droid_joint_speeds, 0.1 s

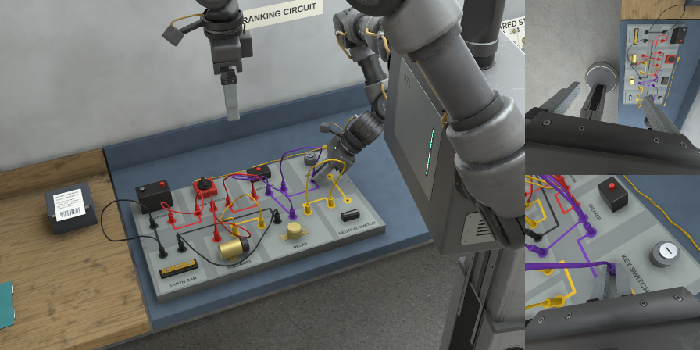R joints 14 74 -120 115 67 -30 63, 215 -480 51, 64 -7 -76, -10 -99 0, 13. L joints 153 -16 -129 81 -31 67 -157, 450 -80 590, 0 0 -100, 0 -100 0, 110. Torso joints 934. Base. Camera 470 828 1135, -6 -78 -63, -99 12 -5

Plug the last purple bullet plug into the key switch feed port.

[0.01, 0.01, 0.00, 0.00, -0.02, 0.00, 0.01, 0.75, 0.00, 0.00, 0.00, 0.00, 0.00, 0.00, 0.00, 0.00, 0.000, 0.000, 0.000, 0.00]
